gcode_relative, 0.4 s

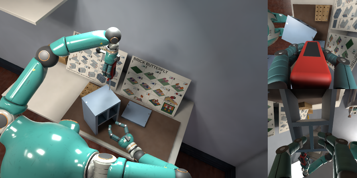R 320 -163 164, 46 89 -1, -89 46 0, 30, tips 0 -24 145, 12 22 146, -12 23 146. L 476 -51 423, -4 -2 -100, 100 -4 -4, 35, tips 0 25 145, 12 -27 146, -12 -27 146. Base. Camera -190 -337 1284, 58 12 -80, 38 -91 13

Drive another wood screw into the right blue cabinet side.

T1 G91 G1 X0.0 Y0.0 Z0.0 A0.0 B0.0 C0.0 S30.0
T2 G91 G1 X0.3 Y0.4 Z-6.4 A0.2 B-0.5 C0.0 S20.0
